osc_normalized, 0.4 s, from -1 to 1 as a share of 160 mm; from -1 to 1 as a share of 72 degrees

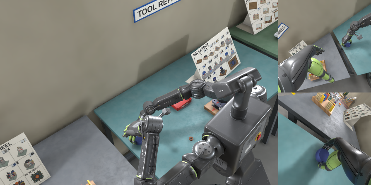R 508 178 884, 1 0 -100, 18 98 0, 50, tips 15 12 124, 23 78 125, 6 78 125, -10 42 57, -22 42 51. L 291 342 1248, 0 0 -100, -100 0 0, 96, tips 15 12 123, 21 -106 124, 4 -106 125, -13 -107 122, -28 -104 102. Base. Camera -308 825 2266, 55 -47 -69, -71 -69 -10

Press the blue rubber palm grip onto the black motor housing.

[-0.091, -0.236, 0.329, -0.001, 0.000, 0.007, 0.25, 0.000, 0.000, 0.000, 0.000, 0.000, 0.000, 0.000, 0.000, 0.000, 0.000, 0.000, 0.000, 0.000, 0.000, 0.000, 0.000, 0.000, 0.000, 0.000, 0.000, 0.000, -1.00, 0.000, 0.000, 0.000, 0.000, 0.000, 0.000, 0.000, 0.000, 0.000, 0.000, 0.000, 0.000, 0.000, 0.000, 0.000, 0.000, 0.000, 0.000]
